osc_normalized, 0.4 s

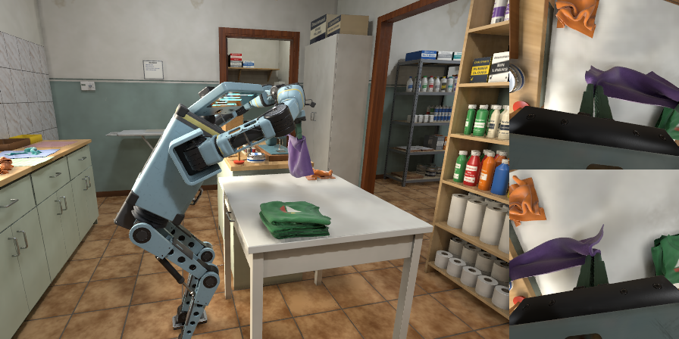R 553 -100 1112, 21 0 -98, -1 -100 0, 4. L 556 83 1114, 21 0 -98, -2 -100 0, 5. Base. Camera 7 -1364 1291, 24 94 -25, 97 -25 1

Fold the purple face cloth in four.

[0.000, 0.000, 0.000, 0.000, 0.000, 0.000, 1.00, 0.000, 0.000, 0.000, 0.000, 0.000, 0.000, 0.88, 0.000, 0.000, 0.000]
